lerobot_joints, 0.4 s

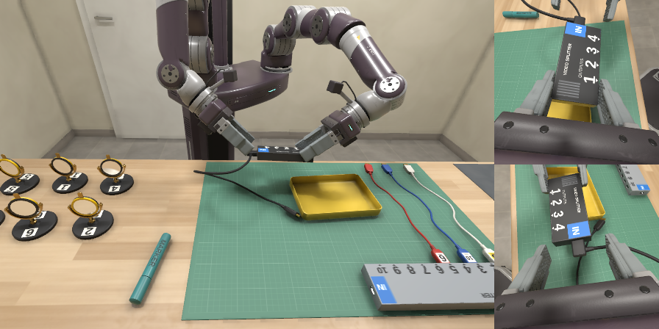R joints 43 -4 45 119 90 48 2, 393 -271 980, 68 39 -63, 67 -67 31, 78. L joints -22 60 13 45 -127 -80 -139, 487 -172 967, -41 -68 -61, -68 67 -29, 60. Torso joints 684. Camera 784 -639 1305, -59 56 -58, 67 74 3
{"right_j1.pos": 42.9, "right_j2.pos": -3.9, "right_j3.pos": 44.6, "right_j4.pos": 119.1, "right_j5.pos": 90.3, "right_j6.pos": 48.1, "right_j7.pos": 2.4, "right_grip.pos": 83, "left_j1.pos": -21.8, "left_j2.pos": 60.3, "left_j3.pos": 12.7, "left_j4.pos": 44.6, "left_j5.pos": -127.1, "left_j6.pos": -80.1, "left_j7.pos": -139.2, "left_grip.pos": 64, "t1.pos": 683.5}

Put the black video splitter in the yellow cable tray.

{"right_j1.pos": 34.8, "right_j2.pos": -2.8, "right_j3.pos": 47.3, "right_j4.pos": 116.5, "right_j5.pos": 98.4, "right_j6.pos": 46.2, "right_j7.pos": 0.6, "right_grip.pos": 83, "left_j1.pos": -21.8, "left_j2.pos": 60.5, "left_j3.pos": 12.5, "left_j4.pos": 44.5, "left_j5.pos": -126.9, "left_j6.pos": -80.3, "left_j7.pos": -139.1, "left_grip.pos": 53, "t1.pos": 683.6}
